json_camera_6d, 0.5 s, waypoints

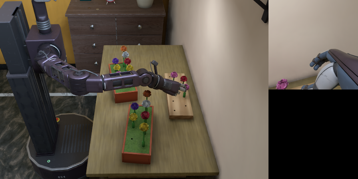R 202 -11 1226, 45 15 88, 84 27 -47, 44, tips 13 11 105, 20 68 105, 6 68 105, -8 34 55, -18 33 50. Base. Camera 965, 0 -76 -65
{"arm": {"position": [0.202, -0.011, 1.226], "rotation": [0.309, -0.951, 0.007, 0.839, 0.269, -0.472], "gripper": 0.044, "thumb": [0.013, 0.011, 0.105], "index": [0.020, 0.068, 0.105], "middle": [0.006, 0.068, 0.105], "ring": [-0.008, 0.034, 0.055], "little": [-0.018, 0.033, 0.050]}, "base": [0.000, 0.000, 0.000]}

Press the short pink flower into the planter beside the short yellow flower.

{"arm": {"position": [0.263, -0.044, 1.321], "rotation": [0.209, -0.978, -0.010, 0.872, 0.191, -0.451], "gripper": 0.045, "thumb": [0.013, 0.011, 0.105], "index": [0.020, 0.068, 0.105], "middle": [0.006, 0.067, 0.105], "ring": [-0.008, 0.034, 0.055], "little": [-0.018, 0.033, 0.050]}, "base": [0.000, 0.000, 0.000]}
